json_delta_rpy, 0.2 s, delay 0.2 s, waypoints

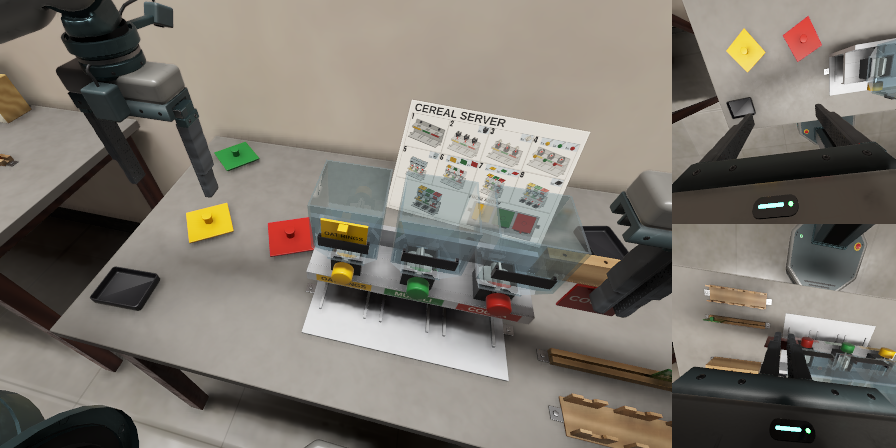R 387 -248 295, 0 0 -100, -1 100 0, 12. L 433 349 317, 0 0 -100, 1 -100 0, 114. Base. Camera 131 19 637, 64 16 -75, 24 -97 0

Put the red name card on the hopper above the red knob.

{"right": {"position": {"x": 25.6, "y": 78.6, "z": 38.0}, "rotation": {"roll": 0.2, "pitch": 1.2, "yaw": 0.0}, "grip": 0.00}, "left": {"rotation": {"roll": -0.1, "pitch": 0.0, "yaw": 0.0}}, "base": {"forward": -0.3, "left": -0.1, "turn_left": 0.0}}
